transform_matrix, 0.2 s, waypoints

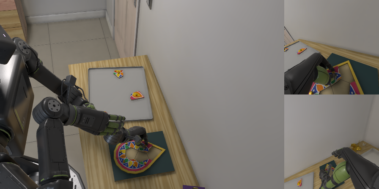R 387 -75 449, 33 66 -68, 87 -50 -6, 96, tips 15 -12 123, 21 106 124, 4 106 125, -13 107 122, -28 104 102. L 562 34 45, 43 -20 -88, -53 -85 -6, 0, tips 15 -35 125, 16 -55 126, 6 -44 65, -10 -42 58, -22 -41 52. Base. Camera 390 -673 1264, 12 63 -77, 99 -9 8
right matrix: 0.377 0.867 0.327 0.387 0.571 -0.495 0.655 -0.075 0.730 -0.061 -0.681 0.449; gripper: 0.096; thumb: 0.015 -0.012 0.123; index: 0.021 0.106 0.124; middle: 0.004 0.106 0.125; ring: -0.013 0.107 0.122; little: -0.028 0.104 0.102
left matrix: 0.735 -0.528 0.427 0.562 -0.491 -0.847 -0.201 0.034 0.468 -0.062 -0.882 0.045; gripper: 0.000; thumb: 0.015 -0.035 0.125; index: 0.016 -0.055 0.126; middle: 0.006 -0.044 0.065; ring: -0.010 -0.042 0.058; little: -0.022 -0.041 0.052
base: 0.000 0.000 0.000

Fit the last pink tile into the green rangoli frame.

right matrix: 0.378 0.867 0.326 0.387 0.572 -0.495 0.654 -0.075 0.728 -0.060 -0.683 0.449
left matrix: 0.735 -0.528 0.425 0.562 -0.492 -0.847 -0.203 0.034 0.467 -0.060 -0.882 0.041; thumb: 0.016 -0.044 0.122; index: 0.017 -0.047 0.124; middle: 0.006 -0.045 0.065; little: -0.021 -0.040 0.053
